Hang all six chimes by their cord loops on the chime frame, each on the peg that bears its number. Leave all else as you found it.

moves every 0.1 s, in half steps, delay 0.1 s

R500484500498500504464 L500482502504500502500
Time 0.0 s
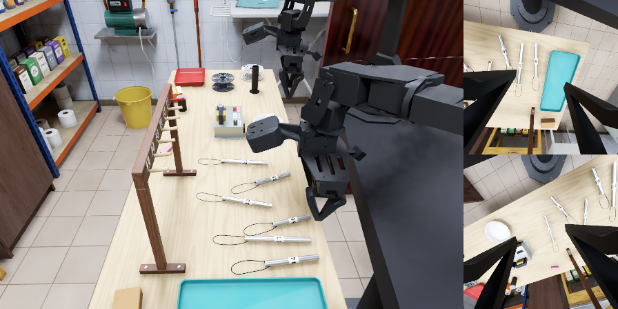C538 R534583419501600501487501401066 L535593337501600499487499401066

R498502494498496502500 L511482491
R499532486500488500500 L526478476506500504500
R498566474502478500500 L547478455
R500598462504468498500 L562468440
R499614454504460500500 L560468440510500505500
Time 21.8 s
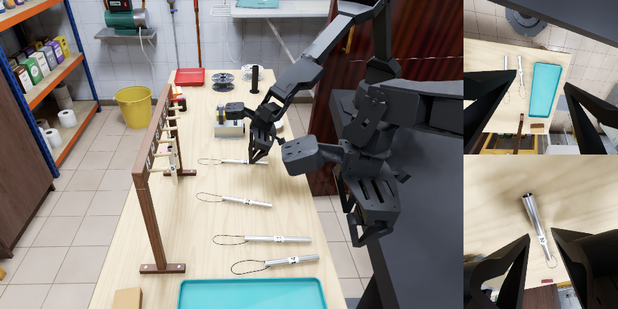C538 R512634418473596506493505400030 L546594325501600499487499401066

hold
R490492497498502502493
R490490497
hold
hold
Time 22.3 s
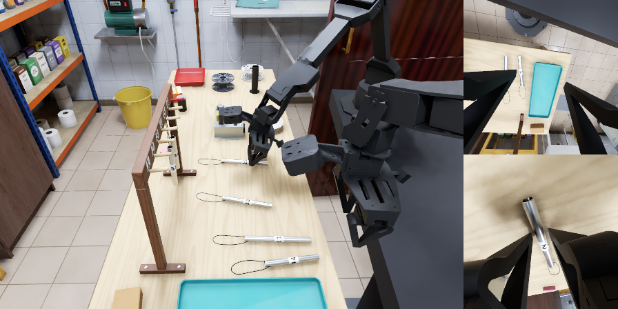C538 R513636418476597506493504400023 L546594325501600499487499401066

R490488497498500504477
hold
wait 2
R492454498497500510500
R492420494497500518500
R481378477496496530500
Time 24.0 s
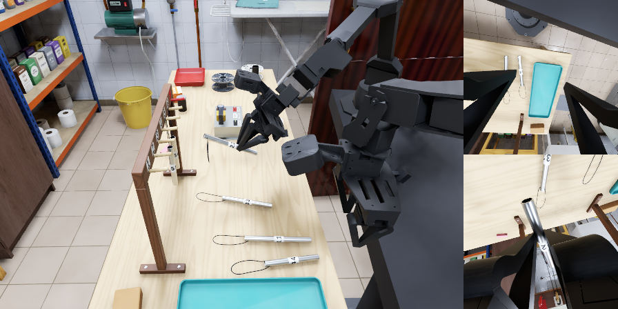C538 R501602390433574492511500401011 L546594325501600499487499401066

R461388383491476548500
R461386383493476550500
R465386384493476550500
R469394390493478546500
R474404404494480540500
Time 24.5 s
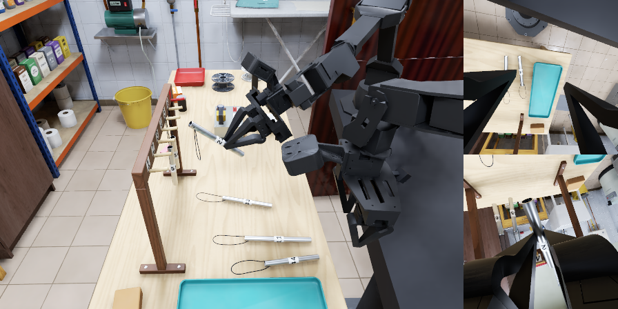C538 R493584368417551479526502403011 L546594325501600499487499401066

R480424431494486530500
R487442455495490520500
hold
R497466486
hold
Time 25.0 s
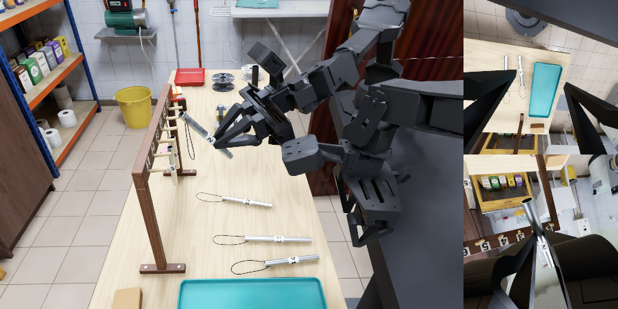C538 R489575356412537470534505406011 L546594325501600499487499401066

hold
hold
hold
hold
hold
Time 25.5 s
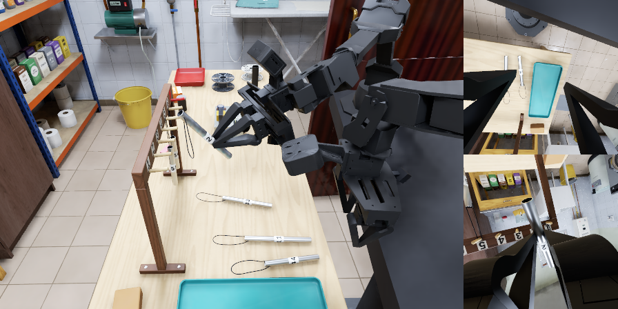C538 R489574355412536470534505406011 L546594325501600499487499401066

hold
hold
hold
R502476496
hold
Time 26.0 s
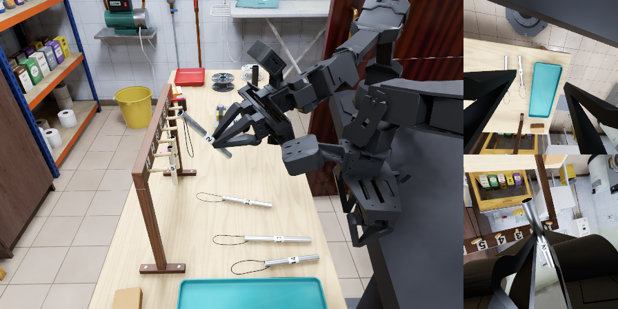C538 R489574355412536470534505406011 L546594325501600499487499401066

hold
hold
hold
hold
hold
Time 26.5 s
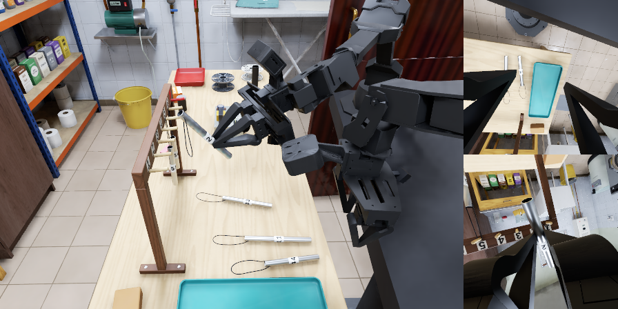C538 R489574355412536470534505406011 L546594325501600499487499401066

hold
hold
hold
hold
hold
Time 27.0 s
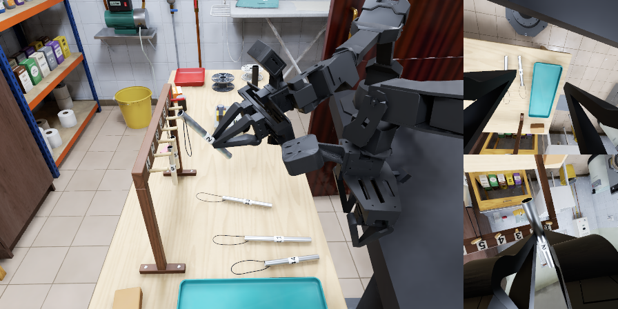C538 R489574355412536470534505406011 L546594325501600499487499401066

R490492501498500502500
R478508505498500500500
R463516508
R453514509
R451504509
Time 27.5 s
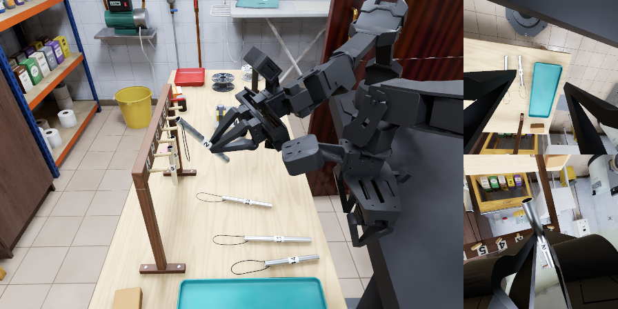C538 R487577355412537470534505406011 L546594325501600499487499401066

R453492509
R467472522491498511500
R480464533489496517500
R484500529489494519500
R485522519491492521500
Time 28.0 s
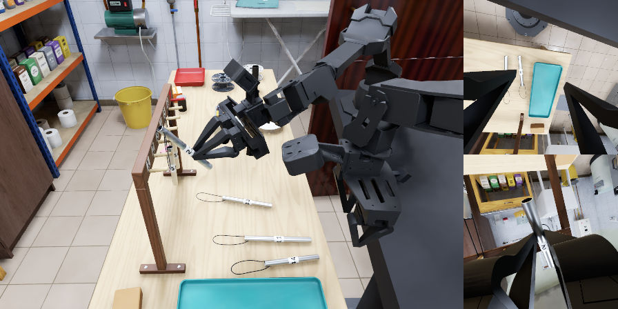C538 R479584358412536469534505406011 L546594325501600499487499401066

R483532509490490527500
R484544503492488532500
R480554493492488534500
R477552487494488534500
R473540480496490534500
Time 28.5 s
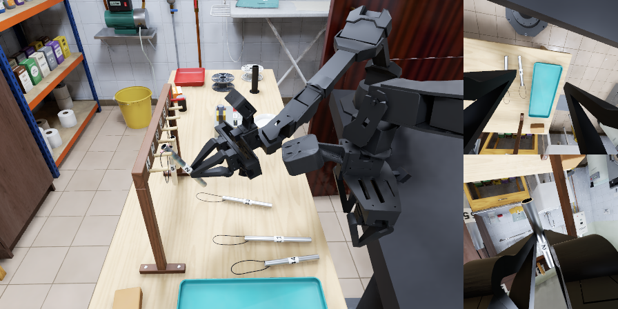C538 R477595360409520463538501408011 L546594325501600499487499401066

R469534478496492532500
R467528476494494530500
R469524476492494528500
R475516482493496524500
R481506489495498520500
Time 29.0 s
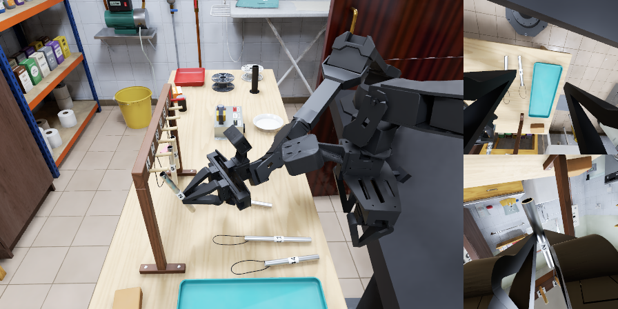C538 R472606355410504457543506410011 L546594325501600499487499401066

hold
hold
hold
R494470500496500506500
hold
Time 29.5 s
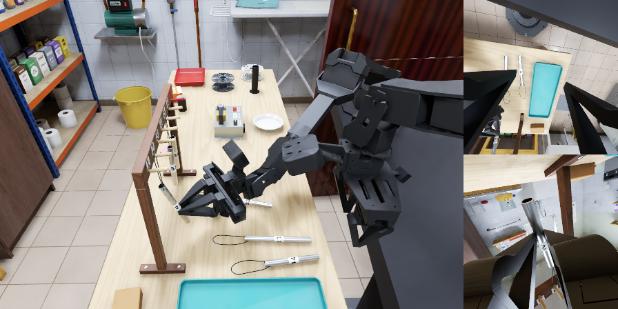C538 R470611354410498456544508411011 L546594325501600499487499401066

hold
hold
R494472500496500506513
hold
hold
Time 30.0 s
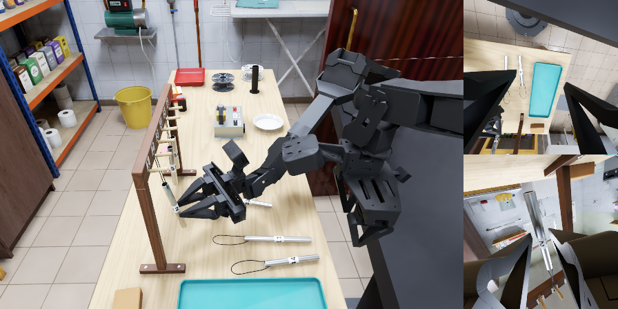C538 R470611354411497455545508411024 L546594325501600499487499401066

hold
hold
hold
hold
R508442504496500500500 L491508509504494500464
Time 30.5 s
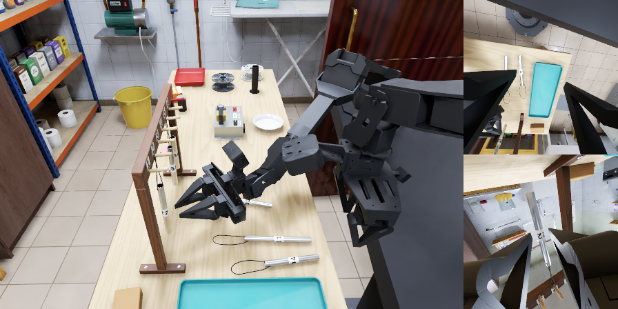C538 R470611353411497455545508411024 L546594325501600499487499401066

R524420507499500492500 L483536517502490498500
R543412519501500480500 L466568538504482498500
R557388526502502474500 L451590553506478500500
R568396542504508468500 L442602563508474502500
R570414560506514464500 L440606564510474503500
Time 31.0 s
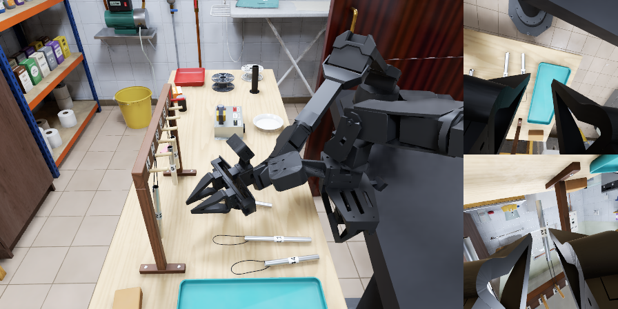C538 R476612358411513457545507411024 L541604330502600500496500400030

R569422578506520462500 L442602559508476502500
R569424590504526462500 L449590551508478500500
R566424598502530462500 L461564540508484500500
R566426602502530462500 L472538528506488502500
R566430602500530460500 L481514519506494502500
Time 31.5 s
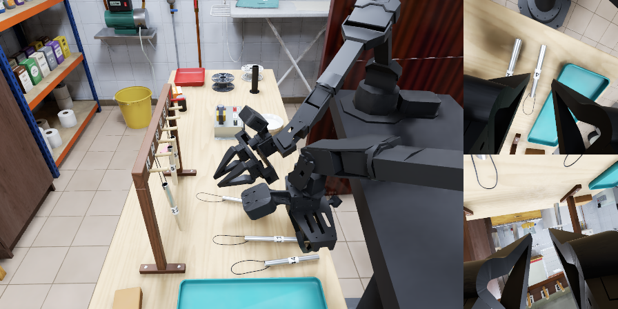C538 R489609374414543473532506406024 L533623338502600503510503401030

R568436602498530460500
R570438605494532460500
R570440605494532460500
R572438607495532458500
R569438609495532458500
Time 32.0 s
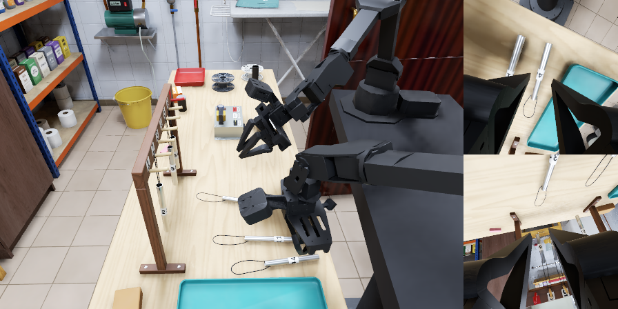C538 R502607394427568492515504401024 L532625339502600503511503401030

R570440607494532460500
R570444603494532462500
R566448592494528464500
R559450580494524470500
R542454559495518478500
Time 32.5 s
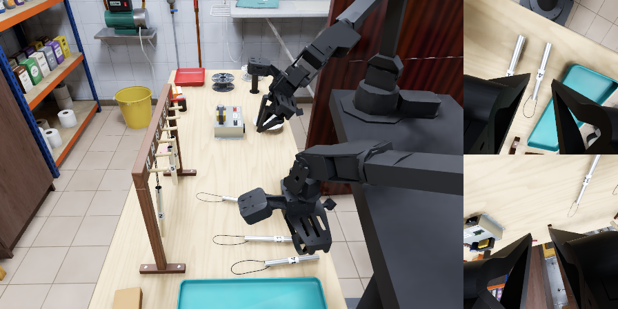C538 R516603413450586506496504400024 L532625339502600503511503401030

R528458538495514488500
R515462521
hold
hold
hold
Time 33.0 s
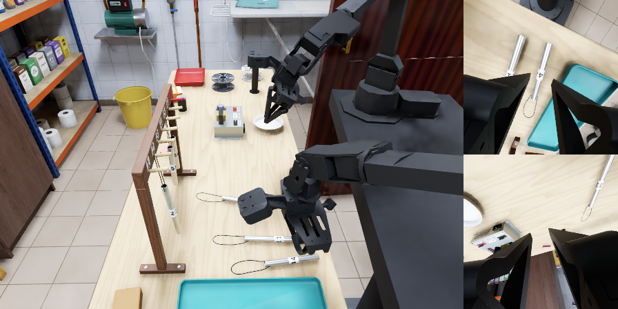C538 R521602420460591509489505401024 L532625339502600503511503401030

R500466502 L498518504502500502500
L502544498500500502500
L504564496
L508566495500500502500
L506548498
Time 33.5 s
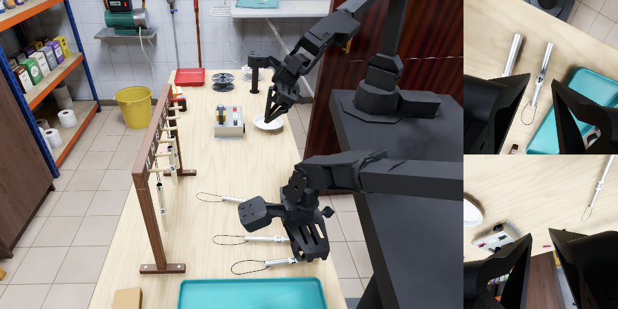C538 R521602420460591509489505401024 L532631339501600503512503401030

hold
L502510500
L502502500500500500493
hold
L502500502
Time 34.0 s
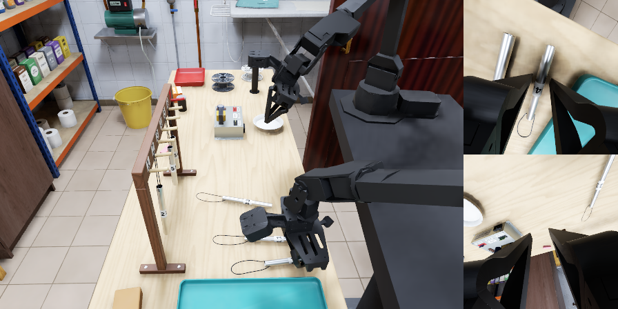C538 R521602420460591509489505401024 L533636338501600503512503401024

hold
L502500502500500500476
L500502502
hold
hold
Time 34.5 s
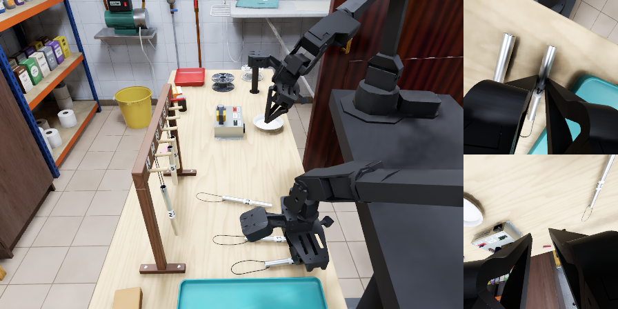C538 R521602420460591509489505401024 L533636339501600503512503401011

hold
hold
L500462504503500508500
L496422508505500514500
L483378519506504526500
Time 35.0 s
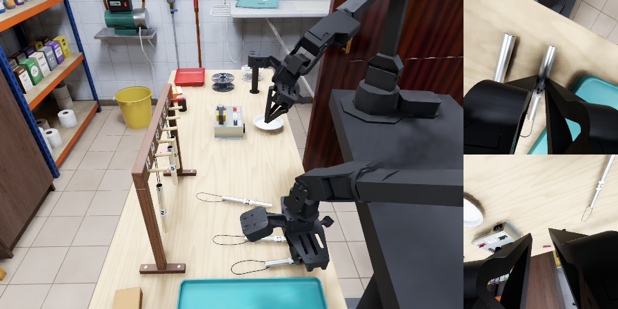C538 R521602420460591509489505401024 L533636338500600503512503401011

L464342536510506537500
L441344552509512543500
L426358564505514546500
L416364567505518548500
L412360569505518550500
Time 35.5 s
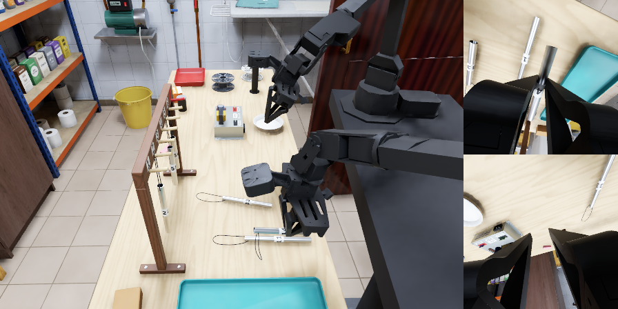C538 R521602420460591509489505401024 L525617344479598502505504400011

L412362569505518548500
L412366567503518548500
L412368567503518548500
L414368567503518548500
L416368567503518548500
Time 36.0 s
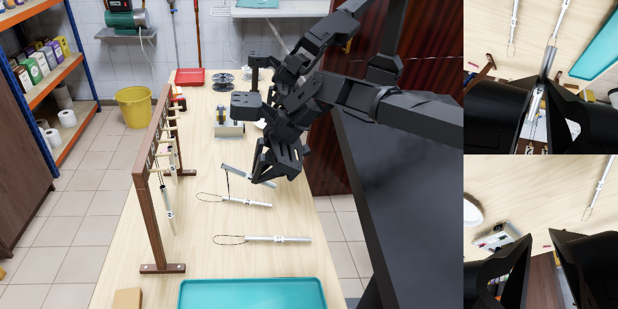C538 R521602420460591509489505401024 L509594356451587508492504400011

L418370563503516548500
L422376555503514544500
L429388544504512540500
L446410531504508530500
L461434520503504520500
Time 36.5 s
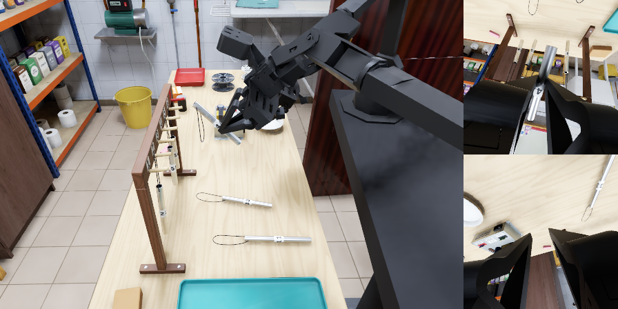C538 R521602420460591509489505401024 L494574367431570515480501402011

L475456510503502512500
hold
hold
L494476500
hold
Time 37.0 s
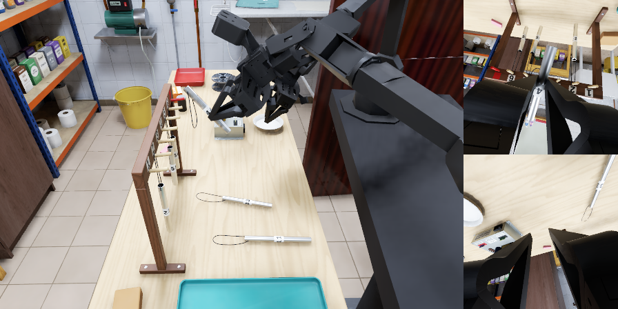C538 R521602420460591509489505401024 L491570369427567516479500402011

hold
L494482498
L488502495502498502500
L480524495
L468530496504498500500
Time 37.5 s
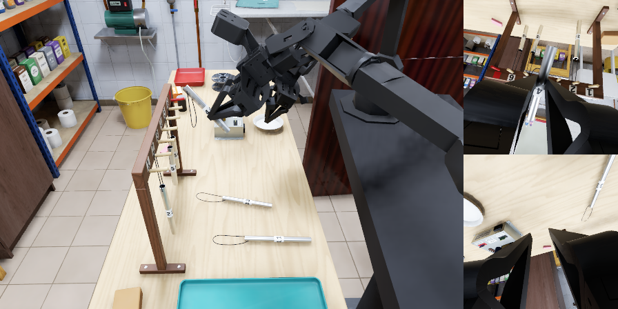C538 R521602420460591509489505401024 L490570369427566516479500402011

L458524499
L452508499506500502500
L450494497506500504500
L461474482509498509500
L474466466511496515500
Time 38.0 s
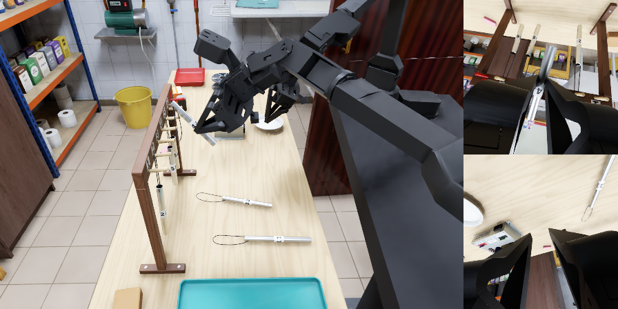C538 R521602420460591509489505401024 L483577368427567516479500402011

L484480465511494523500
L492484471512496531500
L491508485510498535500
L490544497504498536500
L488560503502498538500
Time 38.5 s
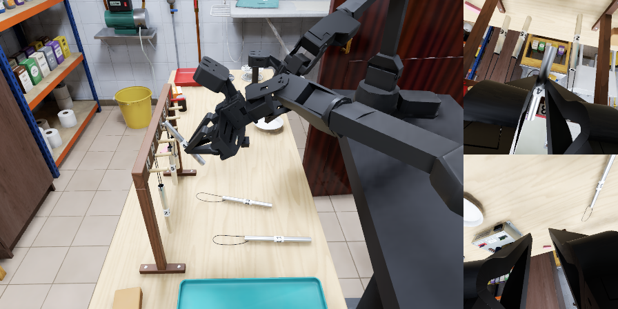C538 R521602420460591509489505401024 L479586364419557513484501401011

L483568509501498542500
L477570517501498544500
L472552524503498546500
L470540526503498546500
L468536526503498546500
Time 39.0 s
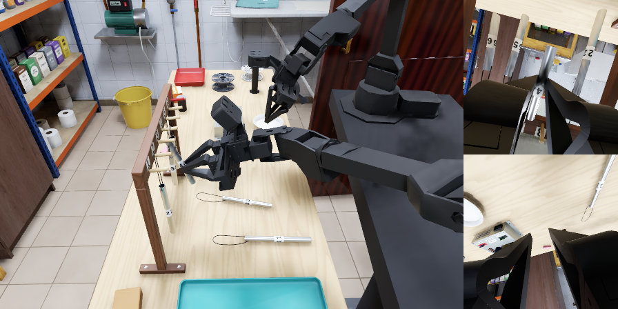C538 R521602420460591509489505401024 L475599365407534511488500401011

L468528524503498544500
L471522522504498540500
L477510517504498532500
L483498511503498522500
L488486507503498514500
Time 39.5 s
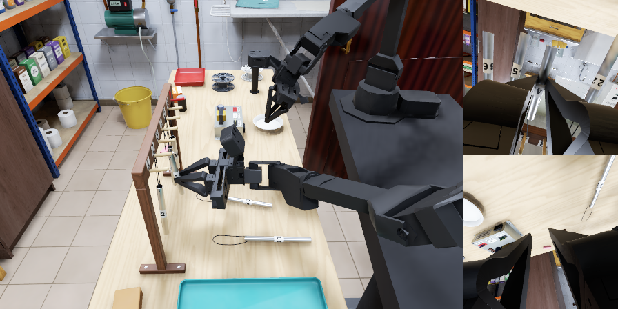C538 R521602420460591509489505401024 L470609369401511510490498401011

hold
hold
hold
L494474504504500506513
hold
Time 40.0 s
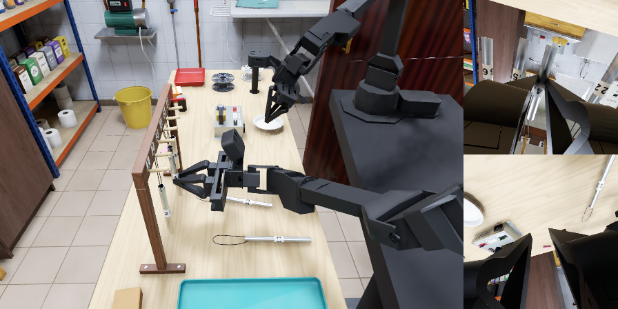C538 R521602420460591509489505401024 L470610369401508509490497401011

hold
hold
hold
hold
L512452503506500496500
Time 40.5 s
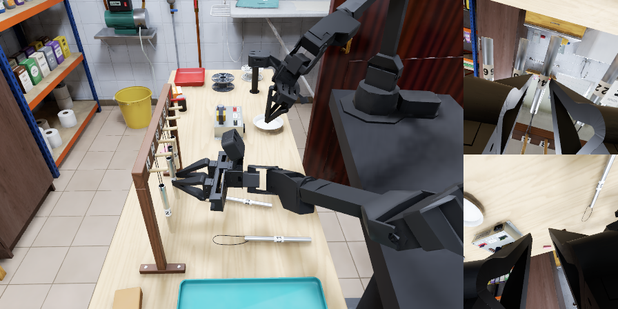C538 R521602420460591509489505401024 L469610369401508510490497401024

L530436504509502489500
L556432503508504474500
L574418507510504467500
L578424501511504459500
L577442493509502454500
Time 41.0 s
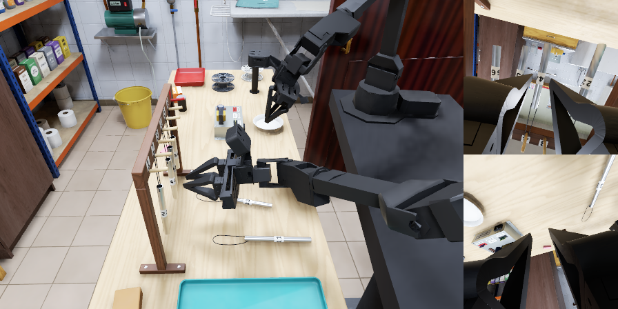C538 R521602420460591509489505401024 L477610369403524510489497401024

L573458485509502452500
L569466480509500452500
L568468476509500452500
L564470474509500452506
L564470472509500452500
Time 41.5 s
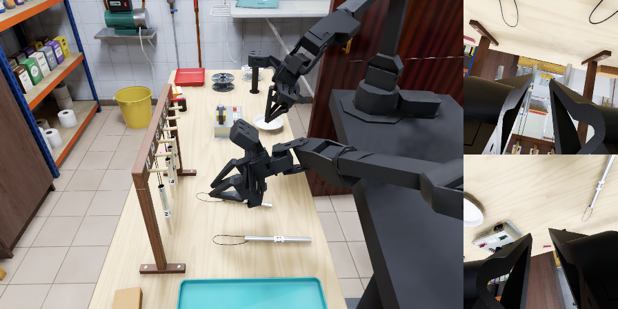C538 R521602420460591509489505401024 L491614364417555508489498401026

L562470472507498452500
L562472472507498450500
L564472474507496450500
L564474474507496450500
L564474476509496452500
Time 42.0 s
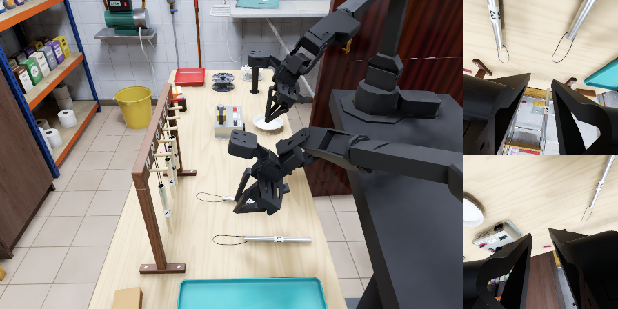C538 R521602420460591509489505401024 L503618358441581507489500401030

L564476474507498452500
L562476476507498452500
L558474478507498454500
L551472481508498460500
L537466488508498472500
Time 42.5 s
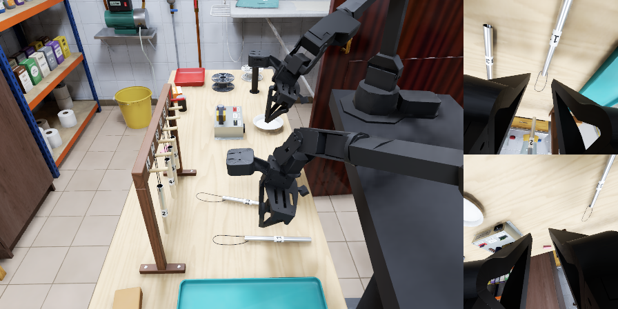C538 R521602420460591509489505401024 L516623353472596505491502400030

L522462493507498482500
L510460499
hold
hold
hold
